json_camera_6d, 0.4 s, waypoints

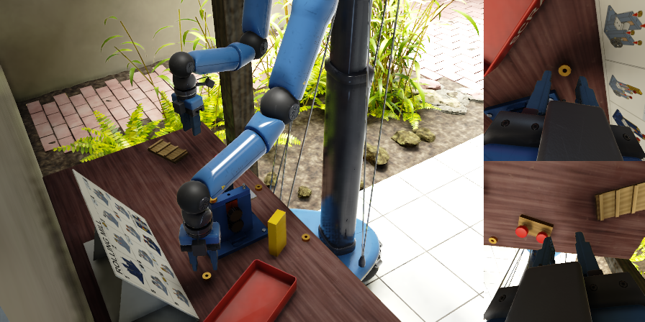R -160 -104 1525, 7 80 60, -74 -36 57, 35. L -94 261 1205, 7 80 59, -100 6 4, 40. Base. Camera 1778, -7 -80 -60
{"right": {"position": [-0.160, -0.104, 1.525], "rotation": [-0.670, 0.482, -0.565, -0.739, -0.361, 0.569], "gripper": 0.035}, "left": {"position": [-0.094, 0.261, 1.205], "rotation": [0.002, 0.596, -0.803, -0.998, 0.057, 0.039], "gripper": 0.040}, "base": [0.000, 0.000, 0.000]}

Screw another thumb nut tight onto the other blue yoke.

{"right": {"position": [-0.161, -0.104, 1.525], "rotation": [-0.670, 0.481, -0.565, -0.739, -0.361, 0.569], "gripper": 0.035}, "left": {"position": [-0.092, 0.295, 1.232], "rotation": [0.011, 0.596, -0.803, -0.997, 0.063, 0.033], "gripper": 0.040}, "base": [0.000, 0.000, 0.000]}
